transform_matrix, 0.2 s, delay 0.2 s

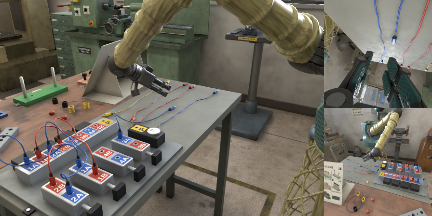R 352 -670 135, -80 7 -59, -8 -100 -2, 32. Camera 1036 171 548, -57 -71 -42, -77 63 -1
matrix: 0.591 -0.078 -0.803 0.352 -0.031 -0.997 0.073 -0.670 -0.806 -0.018 -0.592 0.135; gripper: 0.032

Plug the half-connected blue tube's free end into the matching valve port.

matrix: 0.374 0.100 -0.922 0.311 0.056 -0.995 -0.086 -0.692 -0.926 -0.019 -0.378 0.110
